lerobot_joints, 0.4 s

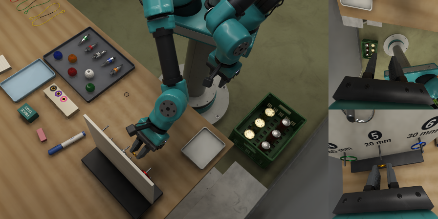R joints -22 60 81 -86 46 107, 834 2 95, 65 -28 -71, -39 -92 1, 19. L joints -21 23 117 -25 50 14, 521 153 167, 0 0 -100, -42 -91 0, 32. Camera 1118 165 972, -45 -15 -88, -38 92 4
{"right_j1.pos": -22.1, "right_j2.pos": 59.8, "right_j3.pos": 80.9, "right_j4.pos": -86.3, "right_j5.pos": 45.6, "right_j6.pos": 106.6, "right_grip.pos": 20, "left_j1.pos": -21.0, "left_j2.pos": 23.0, "left_j3.pos": 117.3, "left_j4.pos": -24.6, "left_j5.pos": 49.8, "left_j6.pos": 14.0, "left_grip.pos": 34}

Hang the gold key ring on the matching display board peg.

{"right_j1.pos": -20.5, "right_j2.pos": 62.7, "right_j3.pos": 74.3, "right_j4.pos": -83.7, "right_j5.pos": 44.8, "right_j6.pos": 101.3, "right_grip.pos": 0, "left_j1.pos": -21.0, "left_j2.pos": 23.0, "left_j3.pos": 117.3, "left_j4.pos": -24.6, "left_j5.pos": 49.8, "left_j6.pos": 14.0, "left_grip.pos": 34}
